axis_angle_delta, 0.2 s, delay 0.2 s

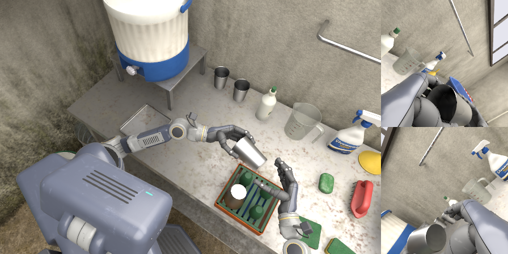R 489 -85 254, 0 100 0, 100 0 0, 95, tips 15 -8 124, 21 102 125, 4 102 125, -13 103 122, -28 102 103. L 488 26 255, 0 -100 0, -100 0 0, 63, tips 15 -9 124, 22 -86 125, 4 -87 126, -13 -80 121, -28 -82 109. Base. Camera 100 -137 1009, 34 39 -85, 76 -65 1

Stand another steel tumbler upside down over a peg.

right position: 0.0 0.0 0.0; thumb: 0.0 0.0 0.0; index: 0.0 0.1 -0.1; ring: 0.0 -0.1 0.0; little: 0.0 0.0 0.0
left position: 0.0 0.0 0.0; gripper: 4.9; thumb: 0.2 -3.1 -0.6; index: -0.1 2.2 -0.2; middle: 0.0 1.2 -0.1; ring: 0.0 0.1 0.0; little: 0.0 0.0 0.0
base: 0.9 1.3 -6.5
